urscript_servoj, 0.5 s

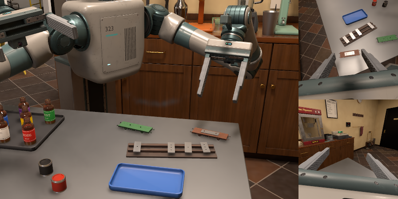R joints -12 69 56 143 52 -68 -130, 500 -515 320, 99 -11 -7, -12 -98 -15, 128. L joints 66 20 -45 112 -106 89 6, 595 -48 111, 22 -63 -74, -94 -33 0, 90. Torso joints 567. Camera 1053 -785 451, -65 66 -39, 71 70 0
servoj([-0.2068, 1.2115, 0.9859, 2.4930, 0.9011, -1.1944, -2.2623]) # right
rq_move(0) # right
servoj([1.1577, 0.3476, -0.7801, 1.9601, -1.8568, 1.5596, 0.1107]) # left
rq_move(77) # left
set_torso([0.567])

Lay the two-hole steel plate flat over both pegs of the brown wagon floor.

halt
